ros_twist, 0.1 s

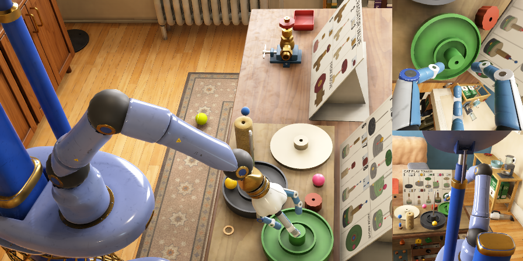R 606 81 112, 47 7 -88, 87 13 48, 58, tips 0 -37 146, 32 19 146, -32 19 147. Base. Camera 796 -711 1311, -32 62 -71, 93 33 -13

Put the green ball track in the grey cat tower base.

twist: {linear: {x: 0.001, y: 0.004, z: -0.007}, angular: {x: 0.00, y: 0.00, z: 0.00}}
gripper: {position: 0.058}
thumb: {thumb_x: 0.000, thumb_y: 0.000, thumb_z: 0.000}
index: {index_x: 0.000, index_y: 0.000, index_z: 0.000}
middle: {middle_x: 0.000, middle_y: 0.000, middle_z: 0.000}
cmd_vel: {linear: {x: 0.000, y: 0.000}, angular: {z: 0.00}}
